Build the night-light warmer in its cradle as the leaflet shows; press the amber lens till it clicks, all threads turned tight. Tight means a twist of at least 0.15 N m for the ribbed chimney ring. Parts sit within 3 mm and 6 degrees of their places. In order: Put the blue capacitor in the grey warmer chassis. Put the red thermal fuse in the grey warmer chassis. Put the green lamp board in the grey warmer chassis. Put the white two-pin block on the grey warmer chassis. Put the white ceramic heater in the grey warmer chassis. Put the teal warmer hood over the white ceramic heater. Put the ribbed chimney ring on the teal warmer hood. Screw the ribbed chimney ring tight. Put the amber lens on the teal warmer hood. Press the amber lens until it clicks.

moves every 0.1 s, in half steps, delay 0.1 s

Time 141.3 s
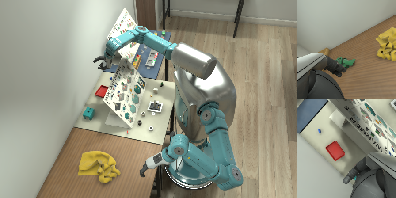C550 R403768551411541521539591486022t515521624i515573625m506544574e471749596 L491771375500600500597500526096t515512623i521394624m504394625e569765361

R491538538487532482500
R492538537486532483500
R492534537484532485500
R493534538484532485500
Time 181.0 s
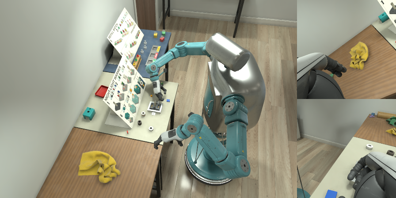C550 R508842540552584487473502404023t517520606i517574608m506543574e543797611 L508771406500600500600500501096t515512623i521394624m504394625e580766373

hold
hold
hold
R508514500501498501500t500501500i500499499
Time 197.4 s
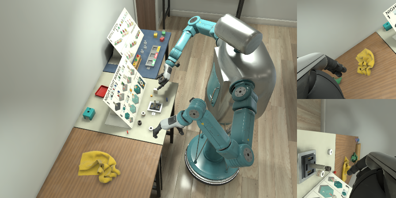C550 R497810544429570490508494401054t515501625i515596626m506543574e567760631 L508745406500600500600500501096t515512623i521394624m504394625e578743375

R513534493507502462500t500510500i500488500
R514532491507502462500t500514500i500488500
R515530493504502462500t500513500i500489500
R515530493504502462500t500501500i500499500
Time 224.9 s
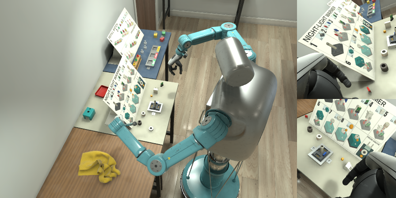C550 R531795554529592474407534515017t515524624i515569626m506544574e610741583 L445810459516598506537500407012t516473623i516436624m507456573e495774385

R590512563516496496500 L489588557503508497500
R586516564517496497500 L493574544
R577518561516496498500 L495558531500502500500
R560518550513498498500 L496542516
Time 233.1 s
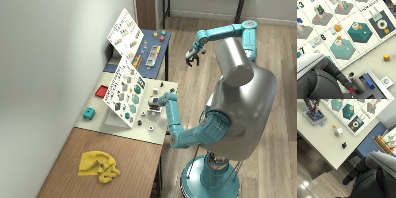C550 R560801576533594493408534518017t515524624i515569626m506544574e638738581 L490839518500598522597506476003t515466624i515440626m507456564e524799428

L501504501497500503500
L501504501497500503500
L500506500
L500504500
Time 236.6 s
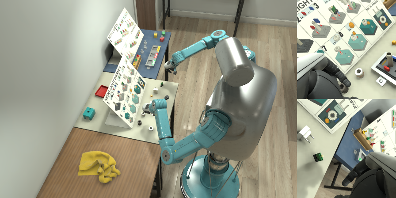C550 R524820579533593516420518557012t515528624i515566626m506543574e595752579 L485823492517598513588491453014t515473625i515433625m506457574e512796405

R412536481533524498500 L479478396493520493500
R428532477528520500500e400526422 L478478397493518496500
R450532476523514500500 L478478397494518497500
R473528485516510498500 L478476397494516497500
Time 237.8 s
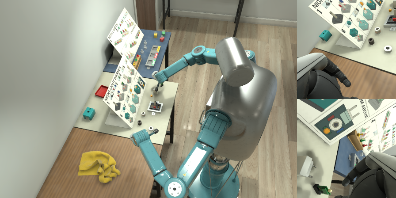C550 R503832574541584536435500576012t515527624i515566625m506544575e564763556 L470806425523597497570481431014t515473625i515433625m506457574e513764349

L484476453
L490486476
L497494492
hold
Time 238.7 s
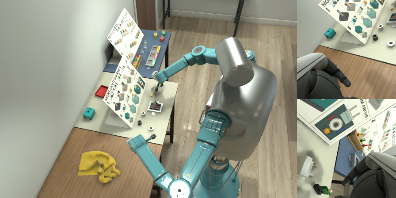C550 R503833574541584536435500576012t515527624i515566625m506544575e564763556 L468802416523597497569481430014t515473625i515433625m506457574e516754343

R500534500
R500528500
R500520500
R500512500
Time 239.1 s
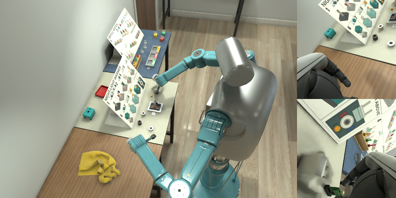C550 R503840574541584536434500575012t515527624i515566625m506544575e564767553 L468802416523597497569481430014t515473625i515433625m506457574e516754343

R500508500
hold
hold
hold
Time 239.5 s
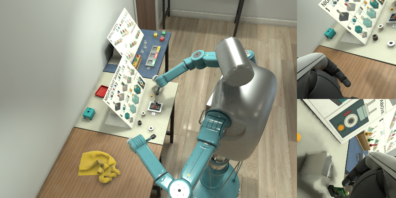C550 R503842574541584536434500575012t515527624i515566625m506544575e564768552 L468802416523597497569481430014t515473625i515433625m506457574e516754343

Rt500505500i500495500
R500500500
Ri500495500
Rt500504500i501495500
Rt500504500i501495500
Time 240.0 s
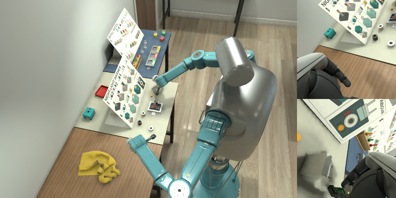C550 R503842574541584536434500575007t515531624i515562626m506544575e564768552 L468802416523597497569481430014t515473625i515433625m506457574e516754343

Rt500504500i501495500
Rt500504500i500495500
Rt500504500i500495500
Rt500502500
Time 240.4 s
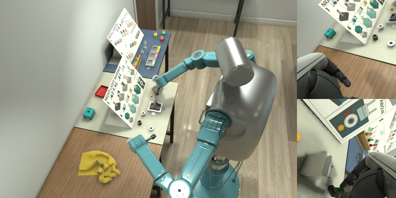C550 R503842574541584536434500575000t515536624i516557626m506544575e564768552 L468802416523597497569481430014t515473625i515433625m506457574e516754343

Rt500503499i501496498m500500499
Rt501507497i502492496m500500497
Ri501493497
Rt501509498i501493498m500500497
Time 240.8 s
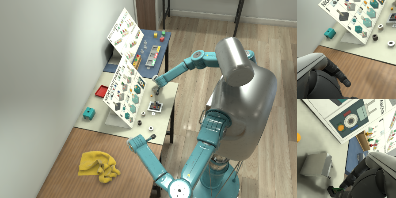C550 R503842574541584536434500575000t515536624i517555625m506544574e564768552 L468802416523597497569481430014t515473625i515433625m506457574e516754343

Rm500500497
Ri501492498m500500497
Rm500500497
hold
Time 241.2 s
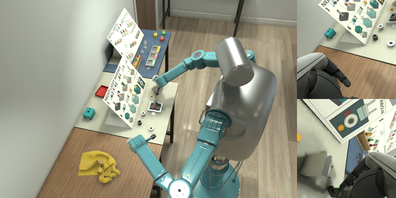C550 R503842574541584536434500575000t515537625i516555626m506544570e564768552 L468802416523597497569481430014t515473625i515433625m506457574e516754343

R500498500m500500497
R500482500500498500500
R503466494499496499500
R508456472499488496500m500501497
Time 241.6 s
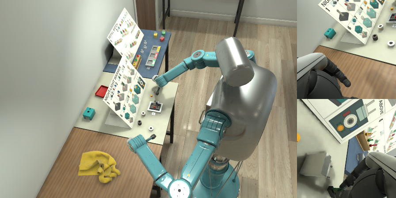C550 R503841574541584536433500574000t515537625i516555626m506544566e564767553 L468802416523597497569481430014t515473625i515433625m506457574e516754343

R515458445497480494500e512474531
R515466416500472494500e504480518
R512478399500470494500e494492500
R503484391500470497500e484496485
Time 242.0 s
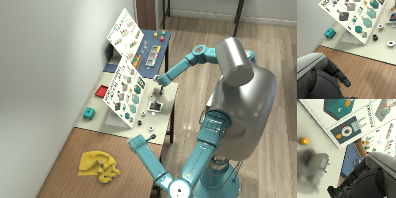C550 R505833564537583541424503565000t515537625i516555626m506545564e566763558 L468802416523597497569481430014t515473625i515433625m506457574e516754343

R497486388500472500500
R493484390501472504500
R489486391503470506500
R485490396501472507500
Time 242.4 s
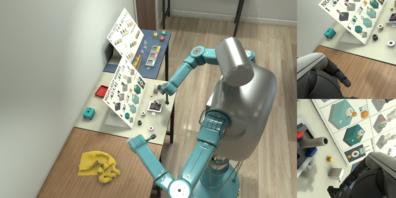C550 R504829541527583549412502547000t515537625i516555626m506545564e563763554 L468802416523597497569481430014t515473625i515433625m506457574e516754343

R482496404500474508500e473506459
R485512429500478508500e481508468
R488526458500484508500e491512477
R489528483
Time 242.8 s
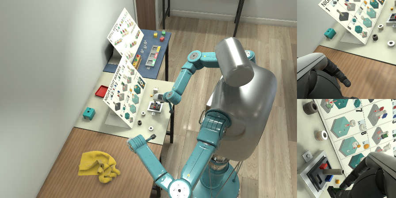C550 R500829522513584554404496529000t515537625i516555626m506545564e557765546 L468802416523597497569481430014t515473625i515433625m506457574e516754343

R486520497
R487516504
R490512504
R496506501500498500500
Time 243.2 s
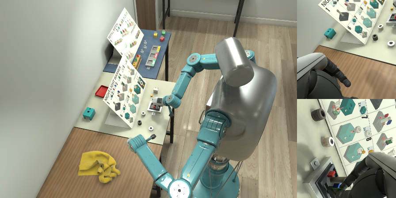C550 R497833520509584554404494526000t515537625i516555626m506545564e557767543 L468802416523597497569481430014t515473625i515433625m506457574e516754343

R497500500
hold
hold
hold
R501500501497500506500
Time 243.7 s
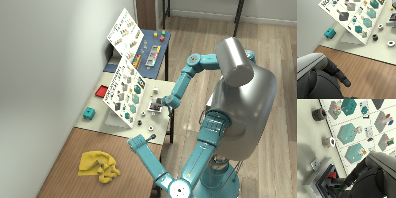C550 R497834520509584554403494525000t515537625i516555626m506545564e557767543 L468802416523597497569481430014t515473625i515433625m506457574e516754343

R501500501496502513500
R501502501493502518500
R501502501492502520500
R501504501493502516500
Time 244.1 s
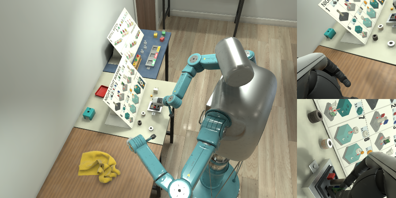C550 R497834520504585552404489526000t515537625i516555626m506545564e558768545 L468802416523597497569481430014t515473625i515433625m506457574e516754343

R501506501
R501506501
R504504501
R504502501
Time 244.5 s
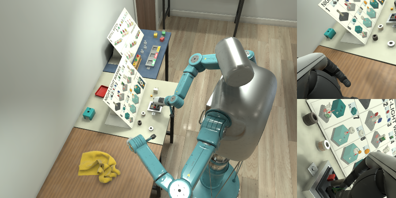C550 R497835520497587549406481528000t515537625i516555626m506545564e560770546 L468802416523597497569481430014t515473625i515433625m506457574e516754343

R503502503
R500504500503500497500
R496506496508500491500
R494506494511500491500
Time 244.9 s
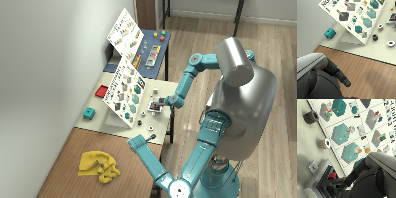C550 R497836521498587549406482528000t515537625i516555626m506545564e560770546 L468802416523597497569481430014t515473625i515433625m506457574e516754343

hold
hold
hold
hold
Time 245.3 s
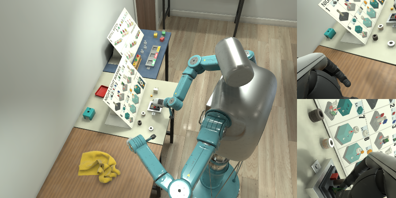C550 R497836520501584554405484527000t515537625i516555626m506545564e559770543 L468802416523597497569481430014t515473625i515433625m506457574e516754343

R499500499501500499500
R497502497506502497500
R499506496508504494500
R499508496
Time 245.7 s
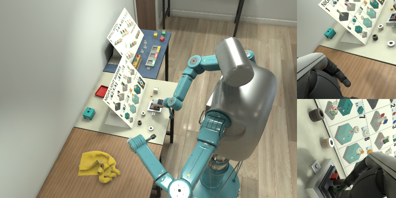C550 R496837520502583555405484527000t515537625i516555626m506545564e558770542 L468802416523597497569481430014t515473625i515433625m506457574e516754343

hold
R500502500
hold
hold
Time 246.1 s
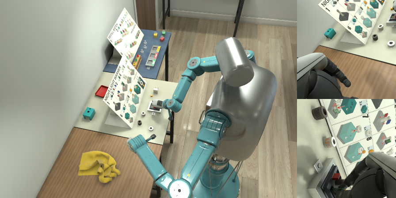C550 R496838520504582557405486528000t515537625i516555626m506545564e557771540 L468802416523597497569481430014t515473625i515433625m506457574e516754343

Rt500498499i500502500
hold
Rt501499499
Rt501497500i500503500
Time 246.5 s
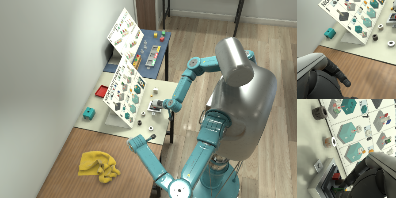C550 R496838520504582557405486528000t515536624i516556626m506545564e557771540 L468802416523597497569481430014t515473625i515433625m506457574e516754343

Rt500496501
Ri500501500
Rt499499500i501501500
Ri501502500
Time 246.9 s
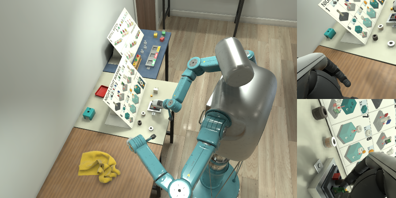C550 R496838520504582557405486528004t515532625i516558626m506545564e557771540 L468802416523597497569481430014t515473625i515433625m506457574e516754343

hold
Ri501502500
Ri501502500
Ri501502500
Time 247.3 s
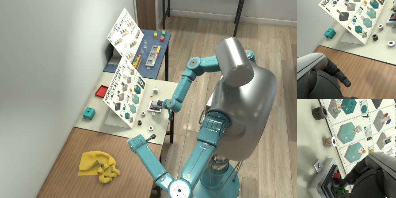C550 R496838520504582557405486528004t515533624i517560626m506545564e557771540 L468802416523597497569481430014t515473625i515433625m506457574e516754343

Ri501502500
R499498499
R499494496i501502500
R498486490
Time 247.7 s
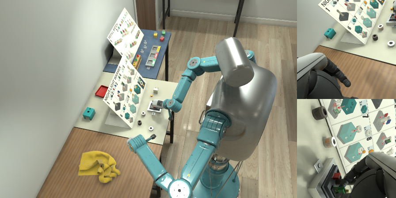C550 R496837520504582557405486528005t515533624i519561625m506545564e557771540 L468802416523597497569481430014t515473625i515433625m506457574e516754343

R498478484i501500500e490486493
R498472479i501499500
R498466476
R498472482i501499500
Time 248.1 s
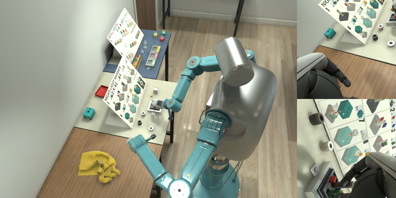C550 R496833517504582557405485528005t515533624i520561625m506545564e556769539 L468802416523597497569481430014t515473625i515433625m506457574e516753343

R498484490
hold
hold
hold
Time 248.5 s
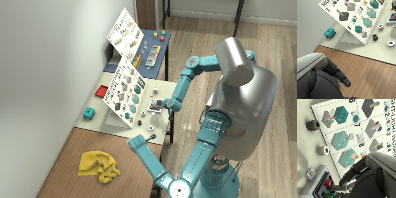C550 R496829514504582557405486528005t515533624i521561625m506545564e555767538 L468802416523597497569481430014t515473625i515433625m506457574e516754343

R500484500t500493500i495507500m500497509
R501464501497500500500t500487500i495512500
R506440508487498499500t500484500i495517500
R512428520477496497500m500502504e515456565
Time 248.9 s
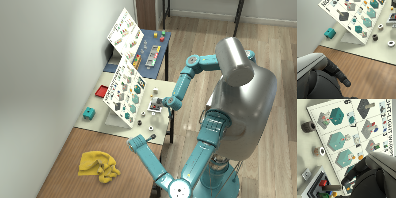C550 R496824514504583555405486528015t515525624i517569626m506542571e554766539 L468802416523597497569481430014t515473625i515433625m506457574e516754343

R515438551470496496500
R514460580467498496500
R505488600467500496500
R495514605467500499500
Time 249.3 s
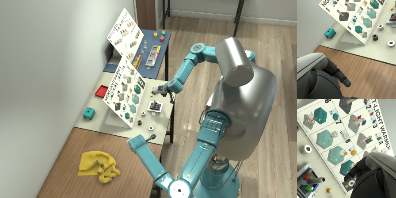C550 R499814526505593537404494528030t515516624i515578626m506544574e562758556 L468802416523597497569481430014t515473625i515433625m506457574e516754343

R487532605470500502500e573496560
R481538602472500503500
R480542592473502505500
R480546581475502506500
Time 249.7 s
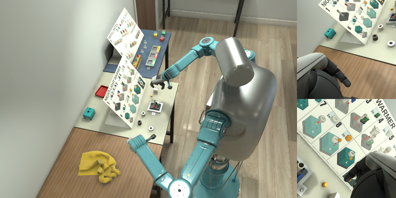C550 R496820546504599516404499528030t515516624i515579626m506544574e577757569 L468802416523597497569481430014t515473625i515433625m506457574e516754343

R484544562480502506500
R488536541486502506500
R495530523490502504500
R497524511494500503500
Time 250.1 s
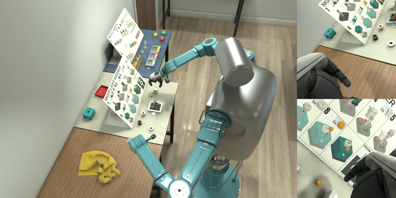C550 R492829557501600502405500530030t515516624i515579626m506544574e582760571 L468802416523597497569481430014t515473625i515433625m506457574e516754343

R499514504
R499504501499500501500
hold
hold
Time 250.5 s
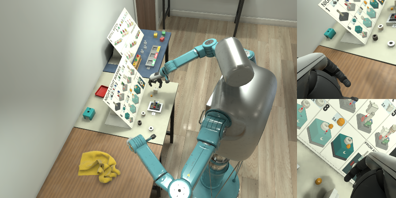C550 R492831558500600500405499530030t515516624i515579626m506544574e583762571 L468802416523597497569481430014t515473625i515433625m506457574e516754343

hold
R500516500
R500532500
R500538500499500499500
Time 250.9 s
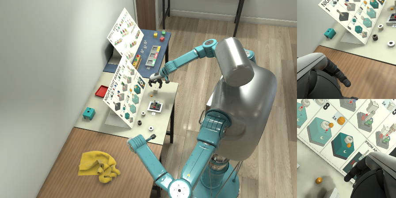C550 R492833558500600500405500530030t515516624i515579626m506544574e583762571 L468802416523597497569481430014t515473625i515433625m506457574e516754343

R499534501e490510490
R499528499
R500520500
R500512500
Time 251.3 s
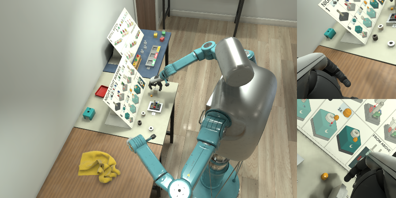C550 R492840558500600500405500530030t515516624i515579626m506544574e581765569 L468802416523597497569481430014t515473625i515433625m506457574e516754343

R500508500
hold
hold
hold
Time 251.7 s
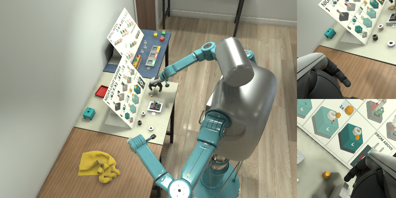C550 R492841558500600500405500530030t515516624i515579626m506544574e581766568 L468802416523597497569481430014t515473625i515433625m506457574e516754343

Rt500506500i500495500
hold
Ri500495500
Rt500504500i500494500
Rt500503500i500494500
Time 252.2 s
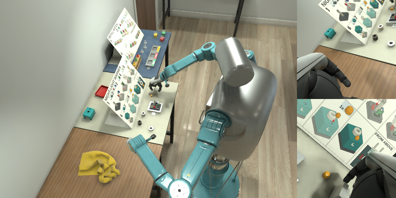C550 R492841558500600500405500530022t515521624i515574626m506544574e581766568 L468802416523597497569481430014t515473625i515433625m506457574e516754343

Rt500503500i500494500
Rt500504500i500494500
Ri500494500
Rt500504500i500496500
